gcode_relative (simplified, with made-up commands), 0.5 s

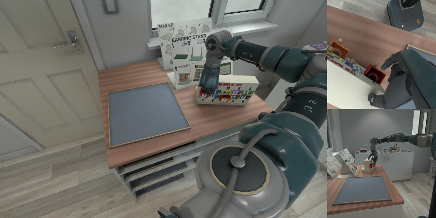R 298 -638 973, 36 -47 -81, -49 64 -59, 35, tips 19 16 125, 15 89 125, 6 43 74, -10 40 66, -22 39 59. Base. Head -50 48. Camera 102 -67 1421, 43 -51 -74, -77 -64 0

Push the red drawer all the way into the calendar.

G91 G1 X-0.5 Y1.1 Z1.6 A0.6 B0.3 C0.2 S43.9
M100 (thumb) -4.7 -6.7 -0.8
M100 (index) 0.1 -2.1 0.0
